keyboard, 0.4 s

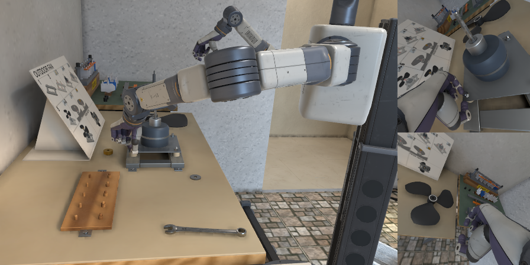R 34 156 1492, 0 100 0, -97 0 23, 10, tips 17 29 107, 17 65 108, 6 44 74, -10 40 66, -21 39 60. L -185 384 964, -3 100 4, 51 5 -86, 7, tips 16 -31 106, 18 -63 108, 7 -43 74, -10 -40 66, -22 -39 59. Base. Camera 414, 2 31 95, 100 -6 0

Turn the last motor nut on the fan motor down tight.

L> d1 r1 w6 x1 thumb 1 0 1
